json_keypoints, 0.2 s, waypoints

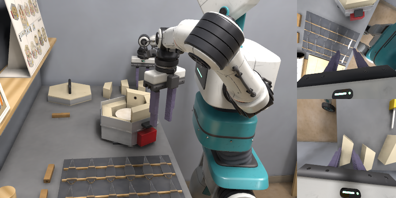R 352 -574 916, 0 0 -100, 100 5 0, 39. L 278 140 1077, 0 0 -100, -77 -64 0, 53. Base. Camera 342 937 1493, -2 -92 -40, -100 -1 7
{"right": {"points": [353.1, -573.8, 1036.5, 322.9, -575.4, 916.6, 382.1, -572.3, 916.3]}, "left": {"points": [278.6, 140.4, 1197.1, 250.5, 116.7, 1077.3, 306.1, 163.4, 1077.0]}, "base": [0.0, 0.0, 0.000]}

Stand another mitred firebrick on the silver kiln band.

{"right": {"points": [357.1, -558.1, 1071.5, 332.1, -561.7, 951.6, 380.9, -554.8, 951.3]}, "left": {"points": [278.3, 140.8, 1197.2, 250.4, 117.0, 1077.3, 305.9, 163.8, 1077.1]}, "base": [-0.2, 0.0, 0.000]}
